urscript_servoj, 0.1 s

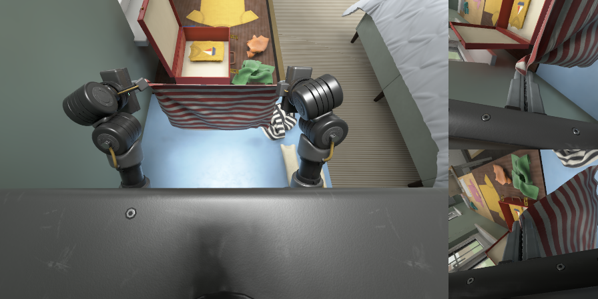R joints 13 -5 -4 137 -27 -101 -61, 519 -182 1182, 77 3 -64, -64 4 -77, 2. L joints 10 -3 -1 138 26 -94 68, 522 261 1182, 81 -9 -58, -59 -10 -80, 2. Torso joints 945. Base. Head 0 66. Camera 110 0 1618, 41 0 -91, 0 -100 0
servoj([0.2210, -0.0931, -0.0724, 2.3841, -0.4770, -1.7552, -1.0603]) # right
rq_move(250) # right
servoj([0.1777, -0.0596, -0.0176, 2.4106, 0.4525, -1.6484, 1.1929]) # left
rq_move(251) # left
set_torso([0.945])
set_base([0.000, 0.000, 0.0000])
set_head([-0.0015, 1.1529])

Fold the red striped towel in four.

servoj([0.2207, -0.0920, -0.0723, 2.3847, -0.4781, -1.7541, -1.0586]) # right
rq_move(255) # right
servoj([0.1772, -0.0586, -0.0172, 2.4105, 0.4507, -1.6473, 1.1963]) # left
rq_move(255) # left
set_base([0.000, 0.000, 0.0001])
